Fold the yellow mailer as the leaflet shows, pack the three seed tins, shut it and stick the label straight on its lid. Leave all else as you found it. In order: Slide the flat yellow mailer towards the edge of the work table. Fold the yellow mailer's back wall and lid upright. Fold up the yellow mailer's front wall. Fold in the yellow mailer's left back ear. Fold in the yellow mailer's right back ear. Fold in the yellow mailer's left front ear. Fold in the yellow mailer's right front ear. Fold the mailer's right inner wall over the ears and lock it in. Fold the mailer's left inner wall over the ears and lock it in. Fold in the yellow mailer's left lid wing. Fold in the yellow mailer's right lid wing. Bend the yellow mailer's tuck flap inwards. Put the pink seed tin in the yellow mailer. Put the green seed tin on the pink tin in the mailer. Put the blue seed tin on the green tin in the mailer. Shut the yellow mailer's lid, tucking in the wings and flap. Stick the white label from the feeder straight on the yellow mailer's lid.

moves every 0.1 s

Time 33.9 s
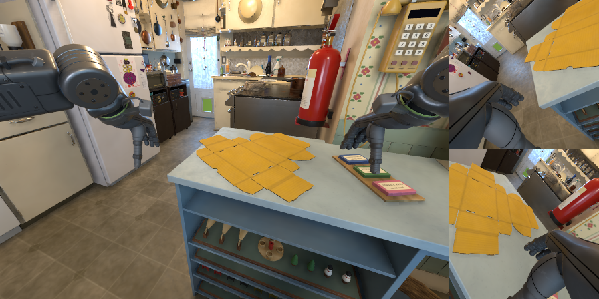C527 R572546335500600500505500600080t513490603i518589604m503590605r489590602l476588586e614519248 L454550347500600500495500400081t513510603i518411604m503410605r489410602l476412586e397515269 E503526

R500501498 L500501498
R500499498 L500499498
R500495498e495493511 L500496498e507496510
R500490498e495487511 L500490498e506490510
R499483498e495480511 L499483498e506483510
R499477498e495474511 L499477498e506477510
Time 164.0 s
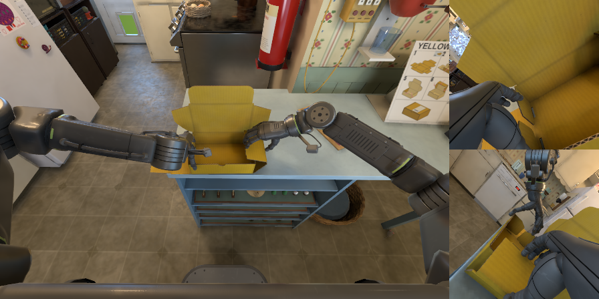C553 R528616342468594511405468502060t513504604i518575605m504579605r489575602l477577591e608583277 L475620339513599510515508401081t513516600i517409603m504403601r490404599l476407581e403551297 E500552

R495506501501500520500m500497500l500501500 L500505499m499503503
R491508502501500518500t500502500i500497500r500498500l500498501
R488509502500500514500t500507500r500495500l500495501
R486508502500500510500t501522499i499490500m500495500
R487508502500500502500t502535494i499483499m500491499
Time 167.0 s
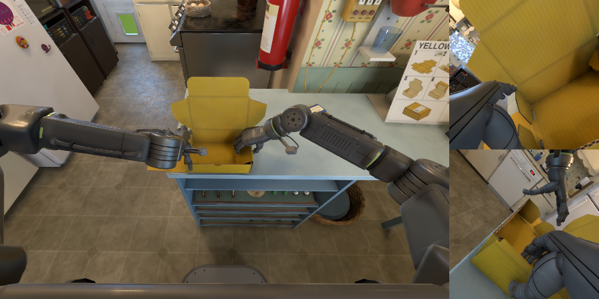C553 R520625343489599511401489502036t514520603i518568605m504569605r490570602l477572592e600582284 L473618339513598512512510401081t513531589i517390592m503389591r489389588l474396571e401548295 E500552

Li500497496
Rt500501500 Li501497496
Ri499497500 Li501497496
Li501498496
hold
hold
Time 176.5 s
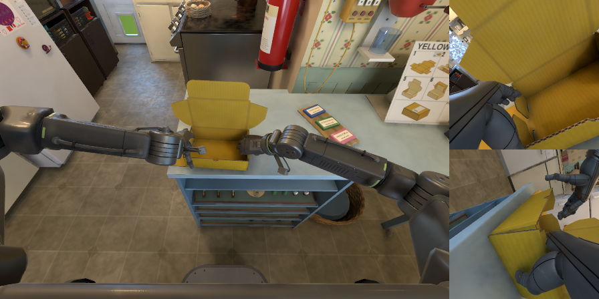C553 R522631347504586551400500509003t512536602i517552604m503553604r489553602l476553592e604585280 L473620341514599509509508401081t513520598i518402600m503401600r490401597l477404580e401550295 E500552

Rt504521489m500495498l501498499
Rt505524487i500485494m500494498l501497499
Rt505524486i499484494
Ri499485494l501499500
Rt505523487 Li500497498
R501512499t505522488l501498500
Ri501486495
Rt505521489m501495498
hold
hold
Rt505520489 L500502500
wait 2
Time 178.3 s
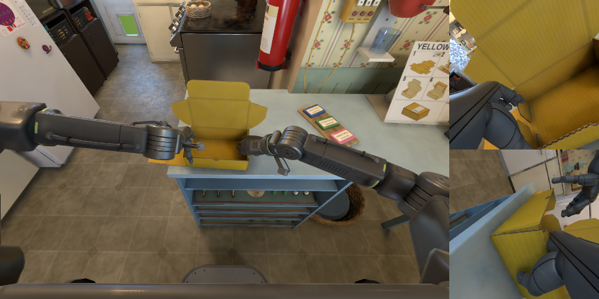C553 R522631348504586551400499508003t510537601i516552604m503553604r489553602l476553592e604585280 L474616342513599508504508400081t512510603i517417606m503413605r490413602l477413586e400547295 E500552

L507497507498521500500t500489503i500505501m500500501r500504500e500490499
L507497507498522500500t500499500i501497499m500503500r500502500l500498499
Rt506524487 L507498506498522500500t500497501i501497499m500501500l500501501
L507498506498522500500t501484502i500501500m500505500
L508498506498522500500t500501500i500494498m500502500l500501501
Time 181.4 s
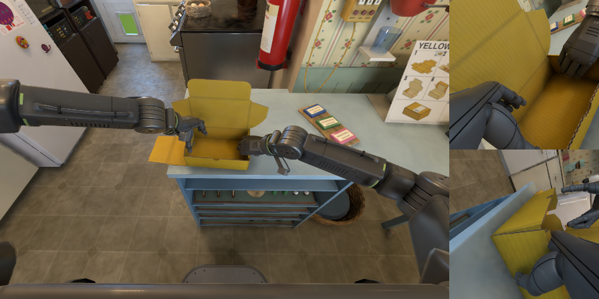C553 R522631347504586550400500509005t512534602i517552605m504553604r489552602l476552592e604585279 L479613346514599496451503413073t513505604i517420607m503417605r490416602l477418589e400538293 E500552

Rt501508498l500498500
Rt501504499i500498500r501500500
Rt501502500i500499500m499500500
Rt501500500i501500500m500501500r500501500l501500500
Rt500499500
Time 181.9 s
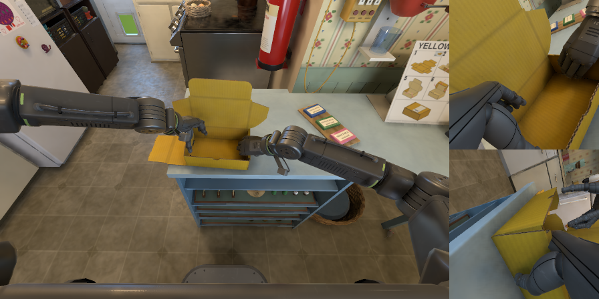C553 R522632347504587549400500509007t511533603i517553605m503553605r490553602l476552592e604585279 L479613346514599496451503413073t513505604i517420607m503417605r490416602l477418589e400538293 E500552

R501506498t501499500i500501500
Rl501499500
Rt501499500
Rt500501500i500499500
Rt502504499i500497499m500499500
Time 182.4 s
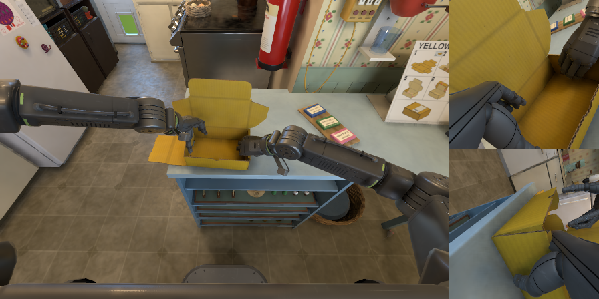C553 R522632347504587549400500509009t511531603i517553605m504554605r489553602l477552592e604585279 L479613346514599496451503413073t513505604i517420607m503417605r490416602l477418589e400538293 E500552

Rt502506499i500496499m500498500l500498499
Rt502505499
R501507498t501502500i500499500
R501508498t500501500m499500500l501500500
Rt500499500i500501500m500501500
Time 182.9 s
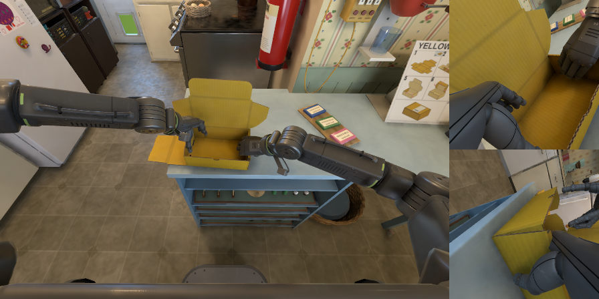C553 R522632347504587549400500509007t512532604i517552605m503552605r489553602l477551592e604586279 L479613346514599496451503413073t513505604i517420607m503417605r490416602l477418589e400538293 E500552

Rt500501500l500499500
R502506498t500501500i500499500m501500500l499500500
R502504498t501500500i500501500m500501500r500501500l499501500
R502502498t500499500r500502500l500502500
R501499498t500498500i500502500m500502500r500503500l500503500
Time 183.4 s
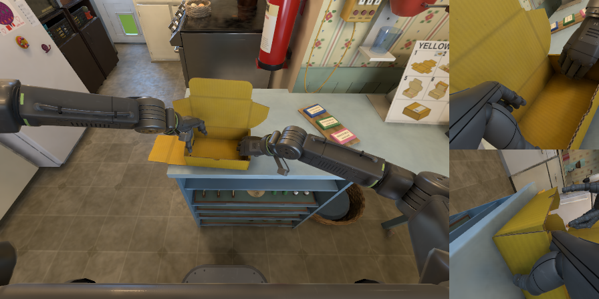C553 R522632347505587549400500509010t512531604i517554605m504554605r489555602l477552592e604586279 L479613346514599496451503413073t513505604i517420607m503417605r490416602l477418589e400538293 E500552

R501494498t500497500i500503500m500503500r500504500l500503500
R501491498t500492500i500505500m500505500r500505500l500508500
Rt501492500i500503500m500503500r500503500
Rt501493500r500501500
Rt501496500
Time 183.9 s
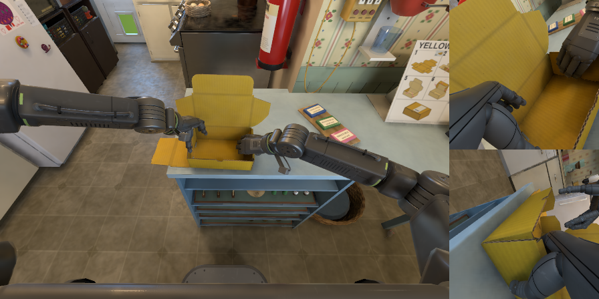C553 R522630347505587550400500509025t513521604i517559605m504558605r489559602l477561592e604585279 L479613346514599496451503413073t513505604i517420607m503417605r490416602l477418589e400538292 E500552

Rt500497500i500499500
hold
hold
Rt500501500i501500500m500501500r500499500l500499500
Rt500508499i500497500m500499500r500495500l500495500 L501500497t500505499i501491497m500494500r500495500l499494497
Rt501515497i500493499m500497500 L501498497t500511496i501486494m500488497r500489497l500492496
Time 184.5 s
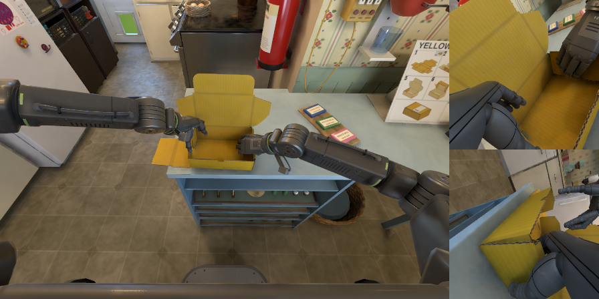C553 R522630347505587550400500509027t513519604i518559605m504559605r489558602l477559592e604585279 L479613346514599496451503413076t513506604i517419607m503416605r490415602l477417588e400538292 E500552

Rt501513497 L501497496500497500500t500515494i500481492m500484494r500485494l500489493
Rt501507499m500497500r500497500l500497500 L500500496501491500500t501517491i500482490m500485491r500484491l499484487
Rt500500501r500497500l500497500 L499504495501485500500t497516489i500481487m500487491r500487491l497484485
Rt500498501i500498500r500497500l500497500 L498507495501480500500t500511491i500486489m500489491r500492494
Rr500497500l500498500 L497509495502478500500i500490491r500493494
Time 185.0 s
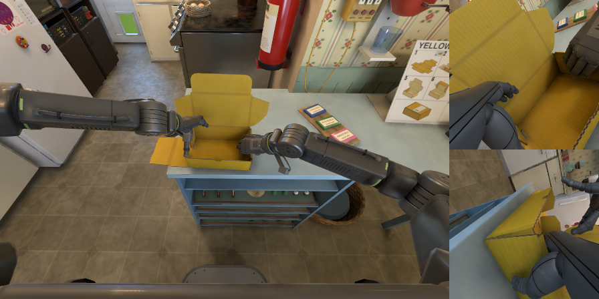C553 R522630347505587550400500509015t513527604i518554605m504555605r489552602l477553592e604585279 L478613345514599498462504407081t511529592i517394594m503393594r490394591l475397572e399540292 E500552

Rm500499500l500498500 L498508495502478500500t501502497i500496496m500496497l499498497
Rt499501500 L498508495502478500500
Rt499501500r501500500 L498508495502478500500
Rt499500500l500499500 L498508495502478500500
L498508495502478500500
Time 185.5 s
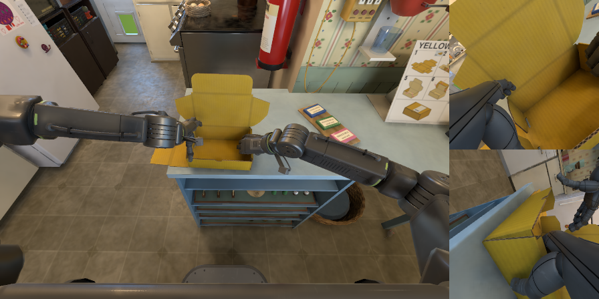C553 R522630347505587550400500509016t513525604i518554605m504554605r490552602l477551592e604585279 L477616345514599505491506401081t512531589i517390590m503389591r490389587l474396572e401546294 E500552

L498507495502481500500e516511512
L499505496501487500500e514507510
Rr499500500 Le509502507
Ri500499500
L500504498t500500501i500501501m500501501r500501501l500499498
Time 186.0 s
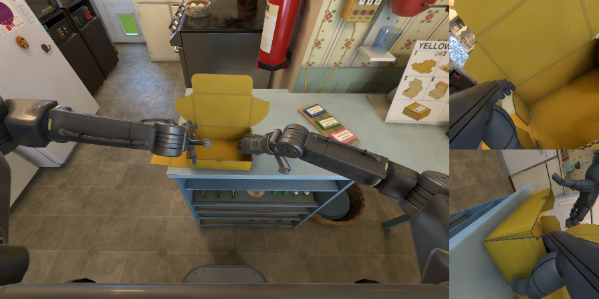C553 R522630347505587550400500509017t513524604i518554605m504554605r489552602l477551592e604585279 L477618344513599508508507401081t512531589i517390590m503389591r490389587l474396572e403548296 E500552

L500511497
L499516497499500500500t500499501i500502501r500502502l500500499
L499517497t500494504i500505503m500502501
L499513497t500496503i500506504m500504504r500504503l501503503
L499508498t500497503m500505504r500505504
